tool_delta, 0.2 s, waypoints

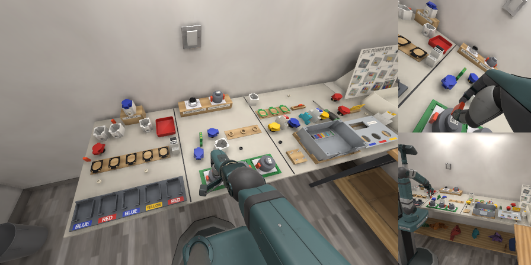R 56 500 181, -9 100 -1, -9 0 100, 6, tips 15 32 124, 16 61 126, 7 44 67. Base. Head 76 55. Camera 633, 0 82 57, 100 0 0

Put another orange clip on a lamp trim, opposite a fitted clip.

R500500500500500500494t501506499i501495499m500500500 B595500500 E497499
